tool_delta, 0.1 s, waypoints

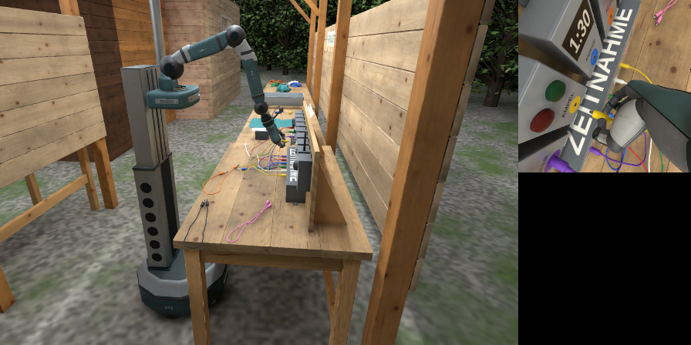R 143 502 1591, 59 59 55, -4 70 -71, 3, tips 19 33 107, 19 57 108, 7 45 62. Base. Camera 1509, 0 39 92, 100 -1 0

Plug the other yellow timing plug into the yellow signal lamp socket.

R515503512500500500498t502505498i501494497m500500501 B500500500
